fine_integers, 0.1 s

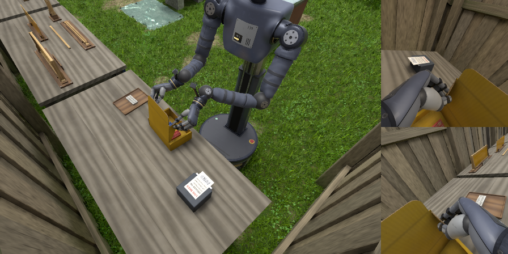R 612 -184 162, 82 30 -49, 35 -94 1, 1, tips 17 37 124, 21 54 127, 4 52 125, -13 54 121, -28 49 110. L 637 2 162, 71 -50 -49, -58 -82 -1, 5, tips 18 -37 125, 21 -60 127, 3 -55 127, -12 -51 121, -28 -50 109. Base. Camera 1095 489 1005, -46 -40 -79, -66 75 1
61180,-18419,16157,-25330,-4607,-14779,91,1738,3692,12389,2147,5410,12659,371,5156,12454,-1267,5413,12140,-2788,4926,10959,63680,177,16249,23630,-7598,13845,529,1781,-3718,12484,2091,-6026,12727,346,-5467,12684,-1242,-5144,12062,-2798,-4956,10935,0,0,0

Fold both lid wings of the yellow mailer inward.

61474,-17603,15842,-25208,-4837,-14626,0,1621,4587,12092,2063,4504,12340,377,5090,12423,-1266,5331,12138,-2783,4922,10959,63655,-561,15836,23465,-7803,13626,0,1281,-4818,12084,2013,-4773,12287,413,-4794,12371,-1245,-5151,12061,-2793,-4952,10936,22,0,-2
